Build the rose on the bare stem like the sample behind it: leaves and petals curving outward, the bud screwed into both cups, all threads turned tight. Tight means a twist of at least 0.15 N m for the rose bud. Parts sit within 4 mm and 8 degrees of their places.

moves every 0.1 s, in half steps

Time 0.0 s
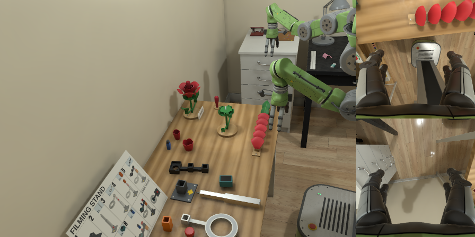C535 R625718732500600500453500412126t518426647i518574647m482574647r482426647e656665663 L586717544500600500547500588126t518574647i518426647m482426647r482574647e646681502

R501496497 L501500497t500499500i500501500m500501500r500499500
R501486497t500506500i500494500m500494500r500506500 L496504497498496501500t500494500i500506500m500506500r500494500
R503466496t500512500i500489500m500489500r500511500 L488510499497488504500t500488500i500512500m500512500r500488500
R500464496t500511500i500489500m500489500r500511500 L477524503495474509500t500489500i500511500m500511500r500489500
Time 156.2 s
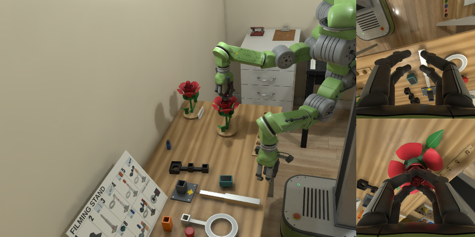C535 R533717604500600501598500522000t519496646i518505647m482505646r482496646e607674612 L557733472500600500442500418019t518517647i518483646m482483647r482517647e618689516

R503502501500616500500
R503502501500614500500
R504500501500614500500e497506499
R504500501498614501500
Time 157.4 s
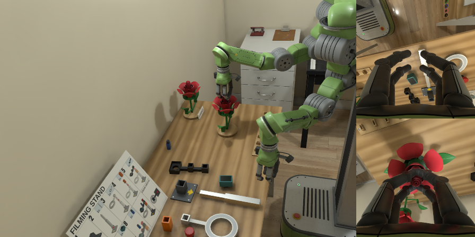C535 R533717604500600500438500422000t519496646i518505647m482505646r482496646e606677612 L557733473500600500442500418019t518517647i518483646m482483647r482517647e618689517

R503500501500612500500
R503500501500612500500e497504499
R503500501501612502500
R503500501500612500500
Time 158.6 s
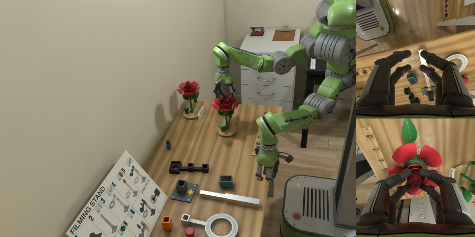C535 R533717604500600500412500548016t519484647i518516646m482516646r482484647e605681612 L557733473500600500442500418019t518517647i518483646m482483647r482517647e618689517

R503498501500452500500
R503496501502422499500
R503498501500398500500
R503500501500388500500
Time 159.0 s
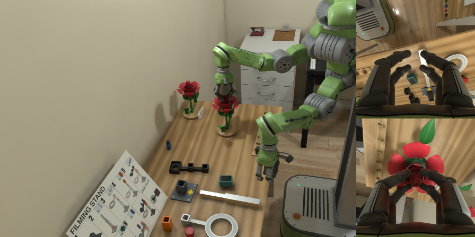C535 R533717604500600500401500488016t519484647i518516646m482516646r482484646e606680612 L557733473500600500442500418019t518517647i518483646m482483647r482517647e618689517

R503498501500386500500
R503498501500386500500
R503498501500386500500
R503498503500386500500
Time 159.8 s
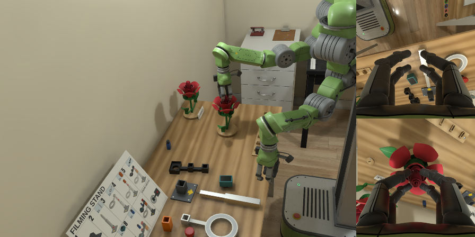C535 R533717604500600500521500402016t519484647i518516646m482516646r482484646e607673612 L557733473500600500442500418019t518517647i518483646m482483647r482517647e618689517

R503498501500386500500
R503498501500386500500
R504498501500386500500
R504498501500386500500
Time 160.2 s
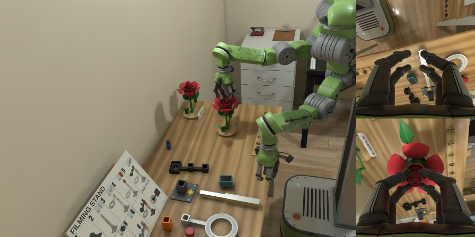C535 R533717604500600500586500450016t519484647i518516646m482516646r482484646e608669612 L557733473500600500442500418019t518517647i518483646m482483647r482517647e618689517

R503498501500386500500
R503498501500386500500
R503498501500386500500
R503498501498386501500
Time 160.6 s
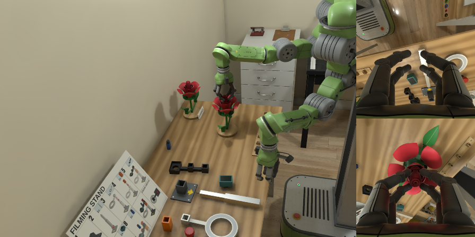C535 R533717604500600501595499530016t519484647i518516646m482516646r482484646e609665612 L557733473500600500442500418019t518517647i518483646m482483647r482517647e618689517

R503498501498388501500
R503498501500386500500e502494499
R503498501501386502500
R503498501500386500500e500500500
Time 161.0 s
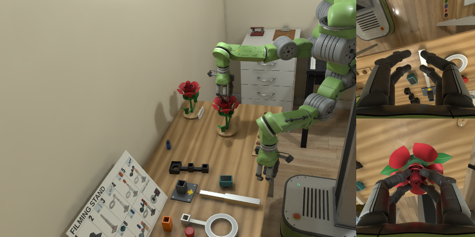C535 R533717604500600500542500591016t519484647i518516646m482516646r482484646e609663612 L557733473500600500442500418019t518517647i518483646m482483647r482517647e618689517

R503498501500386500500e498502501
R503500501500386500500
R503498501500390500500t500503500i500498500m500498500r500502500e500498500
R504498501498410501500t500505500i500496500m500496500r500505500
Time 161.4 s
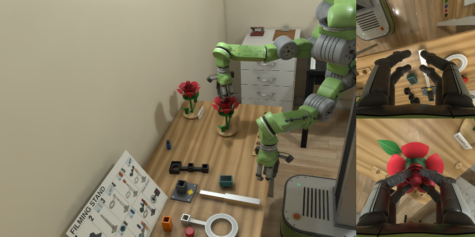C535 R533717604500600500464500593014t519486647i518515646m482515646r482485646e609663612 L557733473500600500443500418019t518517647i518483646m482483647r482517647e618689516

R503498501498434501500t500505500m500495500
R503498503500464500500t500505500i500496500m500495500r500505500
Rt500505500i500496500m500495500r500505500
Rt500505500i500496500m500495500r500505500
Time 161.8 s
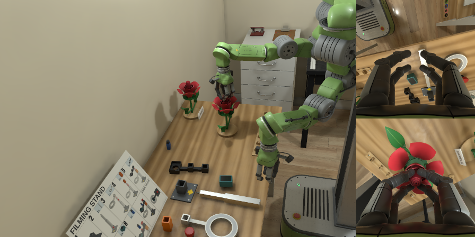C535 R533717604500600500444500583003t519492647i518511646m482509647r482491647e610662613 L557733473500600500442500418019t518517647i518483646m482483647r482517647e618689516

R503500501500500500500t500505500i500496500m500495500r500505500
Ri500496500m500495500r500504500
Ri500495500
Rt500505498i500494498m500493497r500507497
Rt500514493i500482491m500481490r500520490
Rt499521488i500473484m500472483r500528483
R503498501t499517491i500476487m500475486r500525486
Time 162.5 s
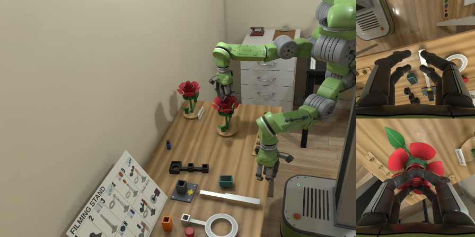C535 R533717604500600500444500583000t519496646i518507646m482505646r482495647e610662613 L557733473500600500442500418019t518517647i518483646m482483647r482517647e618689516

R503498501500504500500t499517491i500476487m500475486r500525486
R503498501500524500500t500517490i500476486m500475485r500525485
R503498501500548500500t500518490i500475486m500474485r500526485
R503498501500576500500i500475485m500474484r500526484
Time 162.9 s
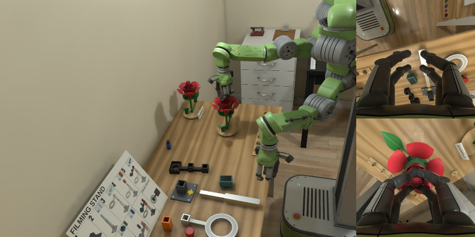C535 R533717604500600500459500591000t519496646i518507646m482505646r482495646e609663612 L557733473500600500442500418019t518517647i518483646m482483647r482517647e618689516

R503498501501600502500t499516491i500477487m500476486r500524486
R503498501501610502500t499517490i500476486m500475485r500525485
R503498501500612500500t499520488i500473483m500472482r500528482
R503498501500614500500t499522487i500470481m500469480r500531480
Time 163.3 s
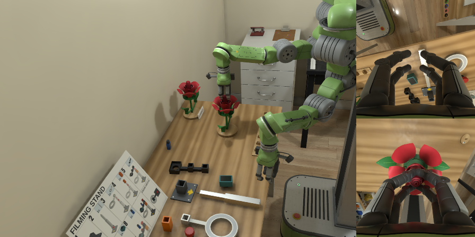C535 R533717604500600500533500594000t519497646i518506646m482505646r482495646e609667612 L557733473500600500442500418019t518517647i518483646m482483647r482517647e618689516

R503498501500614500500t500523486i500469479m500468478r500532478
R504498501501614502500
R503498501501612502500
R503498501500612500500i500469480
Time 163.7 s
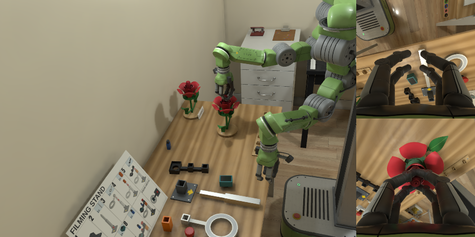C535 R533717604500600501592500540000t519497646i518506646m482505646r482495646e608672612 L557733473500600500442500418019t518517647i518483646m482483647r482517647e618689516

R503498501500614500500m500468479
R503498501500614500500
R503498501500614500500
R503498501500612500500
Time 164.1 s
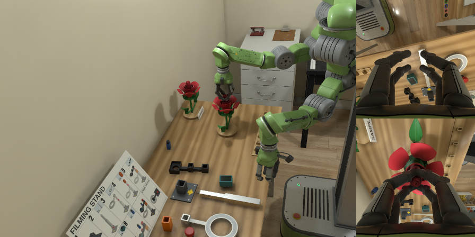C535 R533717604500600501591500459000t519497646i518506646m482505646r482495646e607675612 L557733473500600500442500418019t518517647i518483646m482483647r482517647e618689516

R504498501500612500500
R504498501500612500500e498504501
R503498501500612500500
R503498503500614500500e496502501
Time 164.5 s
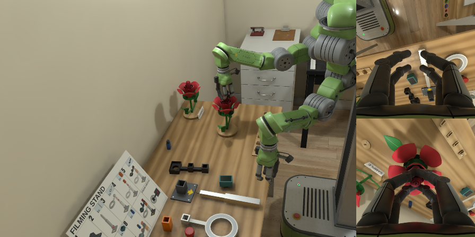C535 R533717604501600500532500405000t519497646i518506646m482505646r482495646e606677612 L557733473500600500442500418019t518517647i518483646m482483647r482517647e618689517

R504498501500614500500e498502501
R504498501500612500500t499522486e499498503
R503498501501612502500e499498503
R504498501501614502500e499500503
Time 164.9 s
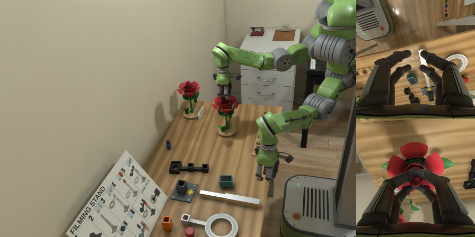C535 R533717604501600500452501412000t519497646i518506646m482505646r482495646e606678612 L557733473500600500442500418019t518517647i518483646m482483647r482517647e618689517

R504498501500614500500e498500501
R503498501498614501500e496500501
R503498501498612501500e501500502
R504498501500614500500
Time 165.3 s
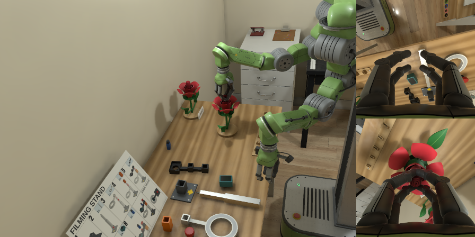C535 R533717604500600500403500476000t519497646i518506646m482505646r482495646e606678612 L557733473500600500442500418019t518517647i518483646m482483647r482517647e618689517

R504498501500610500500r500532479e496508499
R503498501500590500500t499514491i500478487m500477486r500523486
R503498501500566500500t499499498i500495496m500496496r500504496
R504498501501536502500t499489500i500508500m500509500r500490500
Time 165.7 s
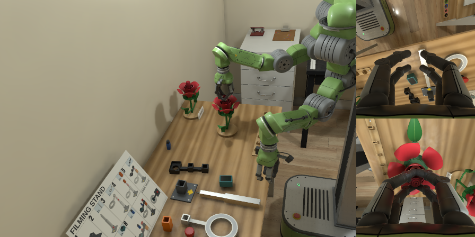C535 R533717604500600500408501540000t519495646i518506645m482506646r482495646e605679612 L557733473500600500442500418019t518517647i518483646m482483647r482517647e618689517

R504498501t500489501i500510502m500510501r500489501
Ri500509502r500490501
R503498501500496500500i500505501m500505501
R503498501500476500500t500499500r500498500
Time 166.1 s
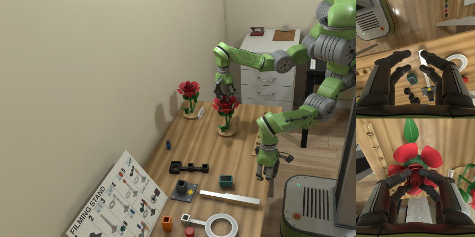C535 R533717604500600500410500544015t519484647i518515647m482515647r482485646e606680612 L557733473500600500442500418019t518517647i518483646m482483647r482517647e618689517

R503498501500452500500
R503500501500422500500
R503500501500398500500
R503498503500388500500
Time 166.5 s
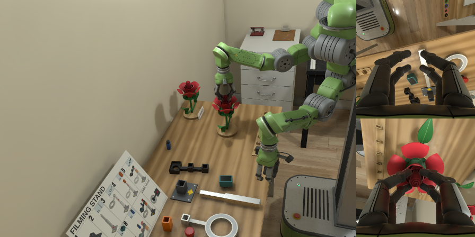C535 R533717604500600500400500493016t519484646i518516647m482516647r482484646e606678612 L557733473500600500442500418019t518517647i518483646m482483647r482517647e618689517

R503498501500388500500
R503498501500388500500
R503498501500386500500
R503498501500386500500
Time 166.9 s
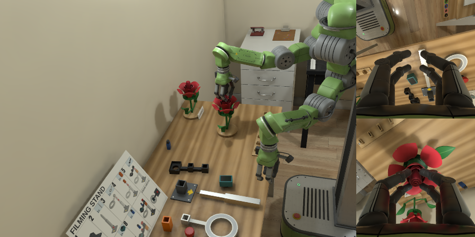C535 R533717604500600500437500422016t519484646i518516647m482516647r482484646e607675612 L557733473500600500442500418019t518517647i518483646m482483647r482517647e618689517

R504500501500386500500
R504498501500386500500
R503498501500386500500
R503498501500386500500
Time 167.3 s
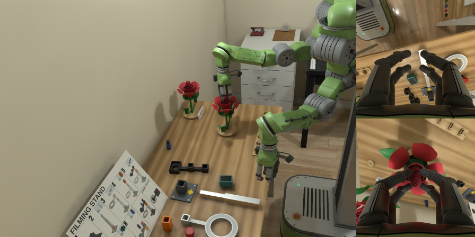C535 R533717604500600500516500401016t519484646i518516647m482516647r482484646e608671612 L557733473500600500442500418019t518517647i518483646m482483647r482517647e618689517

R503500501500386500500
R503498501500386500500
R503498501500386500500
R504498501501386502500
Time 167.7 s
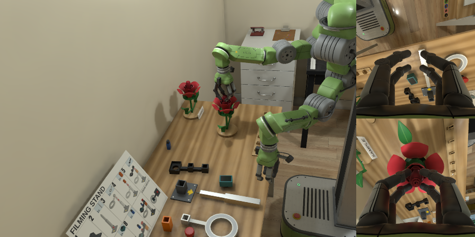C535 R533717604501600500584500445016t519484646i518516647m482516647r482484646e608667612 L557733473500600500442500418019t518517647i518483646m482483647r482517647e618689517

R504498501501386502500
R503498501500388500500
R503498501500386500500
R503498501500386500500e500492500
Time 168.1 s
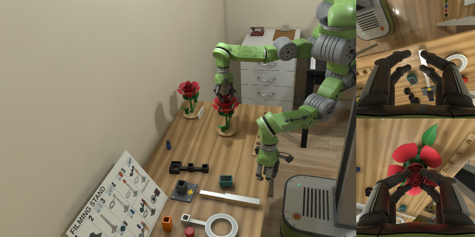C535 R533717604500600500597500525016t519484646i518516647m482516647r482484646e609663612 L557733473500600500442500418019t518517647i518483646m482483647r482517647e618689517

R503498501500386500500
R503498501500386500500e498502501 Le500498500
R503498501500386500500
R503500501500386500500e498506501 Le500498500
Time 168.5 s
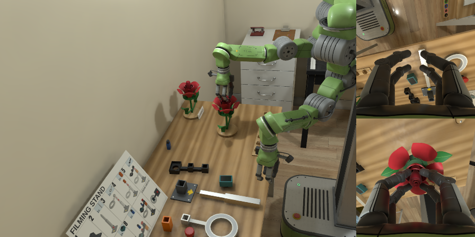C535 R533717604500600501547499588016t519484646i518516647m482516647r482484646e609663612 L557733473500600500442500418019t518517647i518483646m482483647r482517647e618689517

R503498501498386501500
R504498501498386501500
R503498501500390500500t500503500i500497500m500496500r500502500
R503498503500410500500t500505500i500495500m500494500r500504500
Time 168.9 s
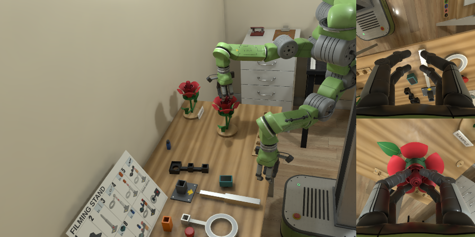C535 R533717604500600500467500594015t519485646i518516647m482516647r482484646e610661612 L557733473500600500442500418019t518517647i518483646m482483647r482517647e618688517

R503498501500434500500i500495500r500504500
R503498501500464500500t500505500i500495500m500494499r500504500
Rt500505500i500495500m500494499r500504500
Rt500505500i500495500m500495500r500504500
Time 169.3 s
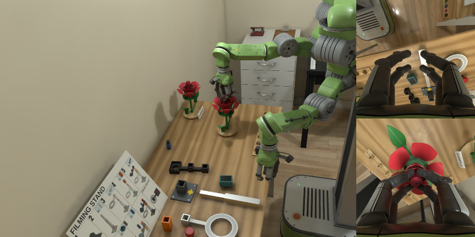C535 R533717604500600500439500580002t519491647i518510647m482509647r482489646e610659612 L557733473500600500442500418019t518517647i518483646m482483647r482517647e618688517

Rt500505500i500495500m500495500r500504500
Rr500505500
Ri500496499r500505500
Rt500510495i500485493m500486493r500512494
Rt500517491i500475487m500476487r500522488
Rt500523487i500467480m500468480r500529481
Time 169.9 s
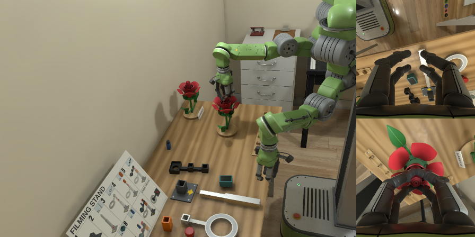C535 R533717604500600500440500580000t519496646i518506647m482505647r482494646e610659613 L557733473500600500442500418019t518517647i518483646m482483647r482517647e618688517

Rt499524485i500466477m500466477r500531479
R503498501500502500500t499523486i500467478m500468478r500530480
R503498501500522500500e498516501 Le500498500
R503498501500548500500i500466477m500467478r500531480
R504498501500578500500t500520488i500469481m500470481r500527483
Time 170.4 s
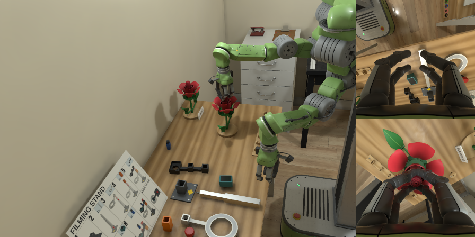C535 R533717604500600500454500589000t519496646i518506647m482504646r482495646e609662613 L557733472500600500443500418019t518517647i518483646m482483647r482517647e618688517

R503498501500600500500t500520489i500470482m500471482r500526484
R503498501501610502500t500521488i500469480m500470481r500528483
R503498501501612502500t499523486i500466477m500467478r500531480
R503498501500614500500i500467478m500468478r500530480
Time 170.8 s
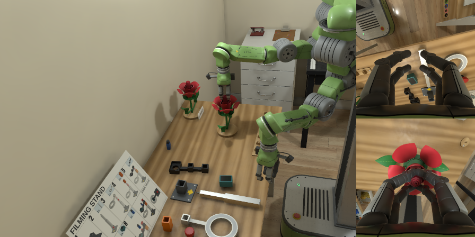C535 R533717604500600500528500596000t519496646i518506647m482504646r482495646e609666612 L557733473500600500442500418019t518517647i518483646m482483647r482517647e618688517

R503498501500614500500
R503498501500614500500i500466477m500467478
R503498501500614500500e497512499
R503498501500614500500
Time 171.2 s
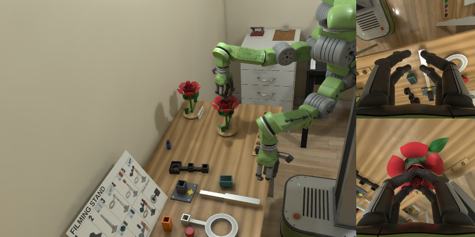C535 R533717604500600500590500544000t519496646i518506647m482504646r482495646e608670612 L557733473500600500442500418019t518517647i518483646m482483647r482517647e618688517

R503498501500612500500
R503498501500612500500
R503498501500614500500
R503498501500614500500
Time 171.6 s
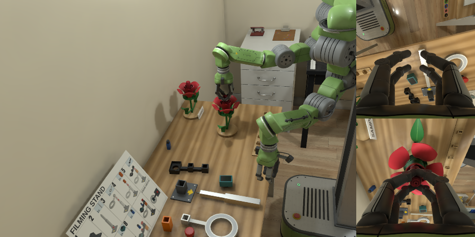C535 R533717604500600500593500464000t519496646i518506647m482504646r482495646e607674612 L557733473500600500442500418019t518517647i518483646m482483647r482517647e618688517

R503498501500614500500
R503500501500612500500
R503500501500612500500
R503498501500614500500e498504501
